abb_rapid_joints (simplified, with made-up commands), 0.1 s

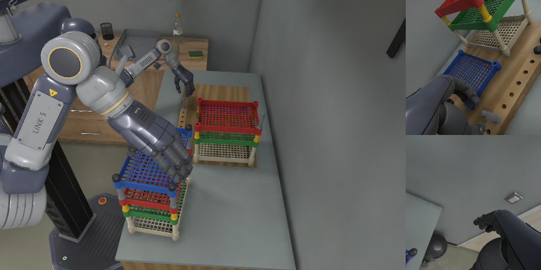R joints 29 102 -37 71 56 -113 27, 561 -209 524, 0 0 -100, 100 0 0, 96, tips 15 -12 123, 21 106 124, 4 106 125, -13 107 122, -28 104 102. L joints 94 33 -37 88 54 -94 -55, 335 533 116, 0 0 -100, -98 18 0, 32, tips 15 -23 125, 24 -70 126, 6 -70 125, -10 -40 66, -21 -39 60. Torso joints 644. Base. Camera 733 -520 945, -19 68 -71, 95 30 4
T_ROB_R: MoveAbsJ [28.7,101.7,-36.9,71.1,56.4,-113.1,27.2], v10, fine, tool0;
T_ROB_R: g_MoveTo 96.0;
T_ROB_R: Set_thumb [14.9,-12.0,123.1];
T_ROB_R: Set_index [21.1,105.6,124.2];
T_ROB_R: Set_middle [3.9,106.3,125.3];
T_ROB_R: Set_ring [-12.5,106.7,121.6];
T_ROB_R: Set_little [-28.1,104.4,102.2];
T_ROB_L: MoveAbsJ [94.2,33.3,-37.3,88.0,53.9,-94.2,-55.0], v10, fine, tool0;
T_ROB_L: g_MoveTo 31.9;
T_ROB_L: Set_thumb [14.8,-23.3,124.6];
T_ROB_L: Set_index [23.8,-70.3,125.7];
T_ROB_L: Set_middle [6.2,-70.2,125.3];
T_ROB_L: Set_ring [-9.9,-40.3,66.1];
T_ROB_L: Set_little [-21.5,-39.3,59.6];
Set_torso [644.1];
Set_base [0.0,0.0,0.0];

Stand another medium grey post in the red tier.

T_ROB_L: MoveAbsJ [94.3,32.6,-37.5,87.6,53.5,-93.6,-55.6], v30, fine, tool0;
T_ROB_L: g_MoveTo 25.8;
T_ROB_L: Set_thumb [14.8,-28.3,124.6];
T_ROB_L: Set_index [23.8,-65.3,125.7];
T_ROB_L: Set_middle [6.2,-66.2,125.3];
T_ROB_L: Set_ring [-9.9,-39.9,65.4];
T_ROB_L: Set_little [-21.2,-39.3,59.1];
